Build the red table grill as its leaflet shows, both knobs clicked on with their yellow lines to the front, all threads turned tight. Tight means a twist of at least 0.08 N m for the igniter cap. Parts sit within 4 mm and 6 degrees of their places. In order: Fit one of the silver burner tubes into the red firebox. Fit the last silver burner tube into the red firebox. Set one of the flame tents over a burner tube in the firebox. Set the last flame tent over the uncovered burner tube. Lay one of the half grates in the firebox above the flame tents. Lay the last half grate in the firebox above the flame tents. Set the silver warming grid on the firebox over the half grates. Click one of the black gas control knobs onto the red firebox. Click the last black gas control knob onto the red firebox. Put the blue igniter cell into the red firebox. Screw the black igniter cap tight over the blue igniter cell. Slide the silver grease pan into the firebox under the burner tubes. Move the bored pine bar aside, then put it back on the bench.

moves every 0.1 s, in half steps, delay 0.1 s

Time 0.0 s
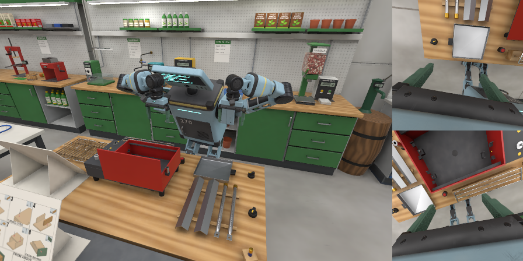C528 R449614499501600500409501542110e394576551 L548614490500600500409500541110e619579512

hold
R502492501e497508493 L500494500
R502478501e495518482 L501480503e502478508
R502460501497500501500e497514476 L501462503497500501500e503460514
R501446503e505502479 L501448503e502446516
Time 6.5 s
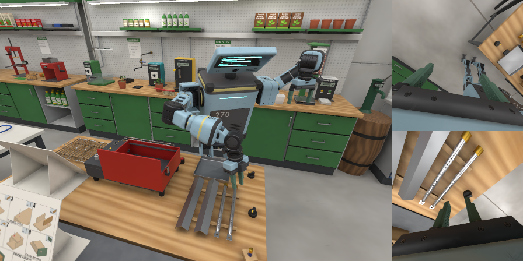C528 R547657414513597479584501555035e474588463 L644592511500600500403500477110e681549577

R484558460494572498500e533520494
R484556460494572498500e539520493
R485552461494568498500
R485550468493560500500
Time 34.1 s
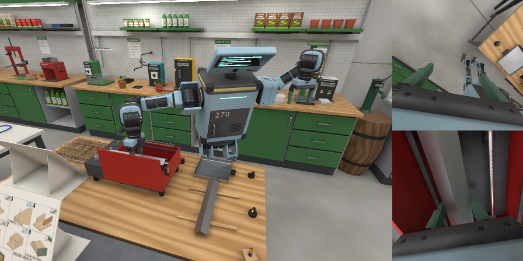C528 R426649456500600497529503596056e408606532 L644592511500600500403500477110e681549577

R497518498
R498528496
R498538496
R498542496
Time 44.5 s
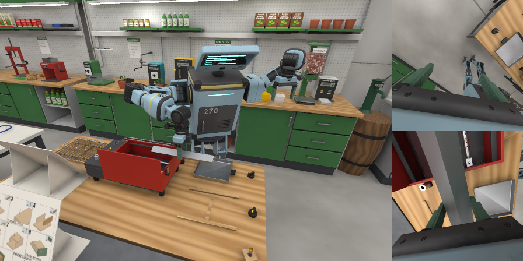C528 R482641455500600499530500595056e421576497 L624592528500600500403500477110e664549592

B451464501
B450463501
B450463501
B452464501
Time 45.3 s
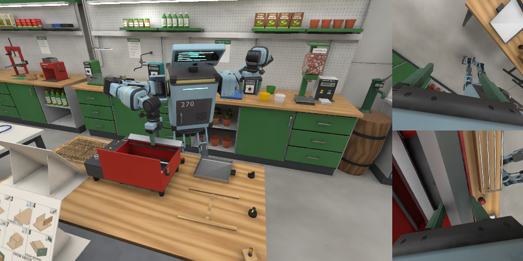C528 R443641488500600499529500596056e382576529 L585592562500600500403500476110e624549626

B469477501
B475481501
B481486501
B487491500
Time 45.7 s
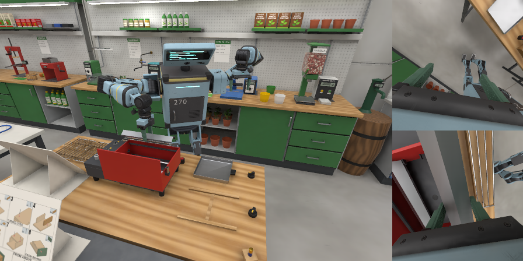C528 R431641498500600499529501596056e369576540 L572592572501600500403501476110e611549637

B494496500
hold
hold
hold
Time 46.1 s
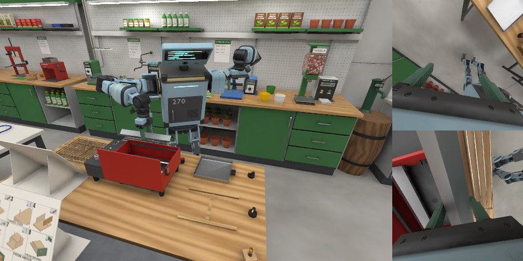C528 R429641500500600499529501596056e366576543 L571592574500600500403500476110e608549640

hold
hold
R502502494
R505508482
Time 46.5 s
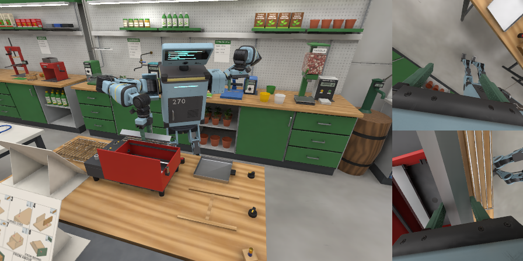C528 R429641499500600499529501596056e366576543 L571592574500600500403500476110e608549640

R510516463
R515522450
R516524445
R514522447
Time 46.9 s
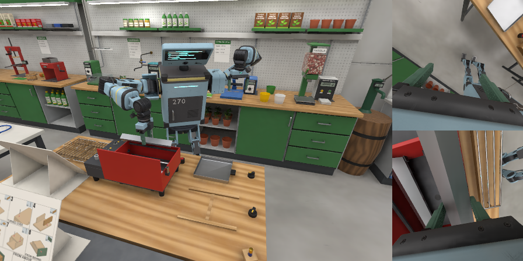C528 R432645491500600500529500596056e371577539 L571592574500600500403500476110e608549640

R511516459
R507510476
R502504489
R501500498
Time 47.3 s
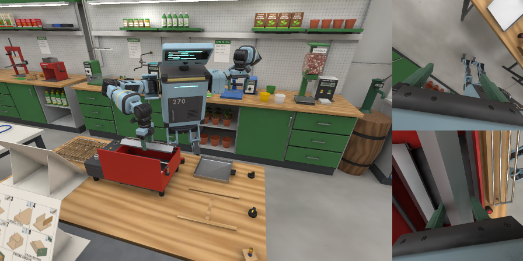C528 R434649483500600500529500596056e377579534 L571592574500600500403500476110e608549640

hold
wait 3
R501498498
hold
hold
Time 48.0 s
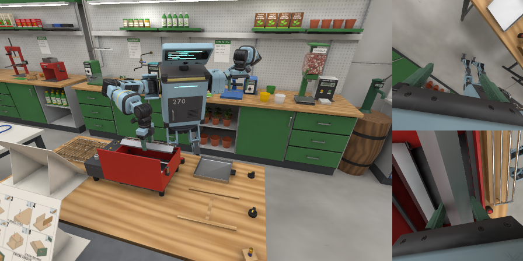C528 R434649483500600499529500596056e377579534 L571592574500600500403500476110e608549640

hold
R502504501
R502510501
R500520500
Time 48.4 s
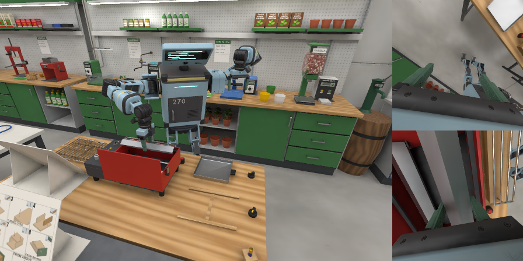C528 R434649483500600499529500596056e377579534 L571592574500600500403500476110e608549640

R500530500499502502500
R500540500e507510493
R500544500e507512493
R500538500e506514495
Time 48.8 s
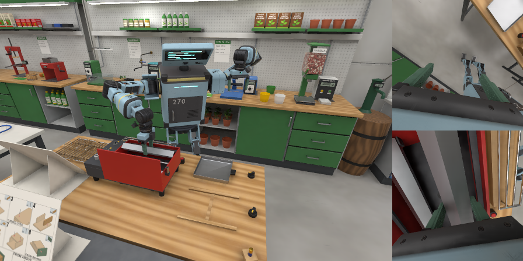C528 R434657483499600499530501595056e378582533 L571592574500600500403500476110e608549640

R500532500
R500524500
R499516502
R500504500
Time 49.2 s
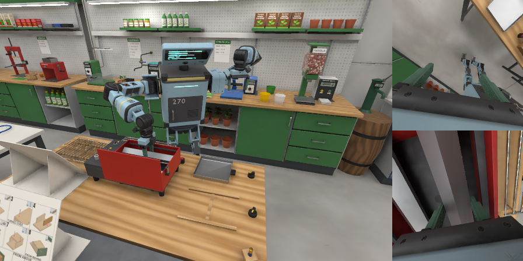C528 R434663483499600499530501595056e379584532 L571592574500600500403500476110e608549640

hold
hold
R501500498
R501502498503500499500
R501506498
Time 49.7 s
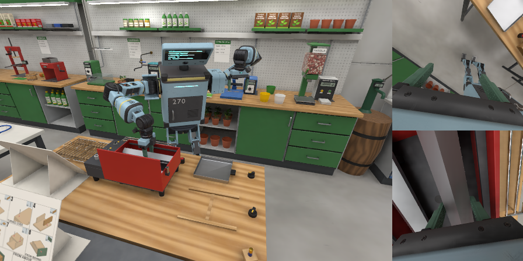C528 R434664483500600499530501595056e379585532 L571592574500600500403500476110e608549640

R500508500
R500510500
R500510500
R500508500
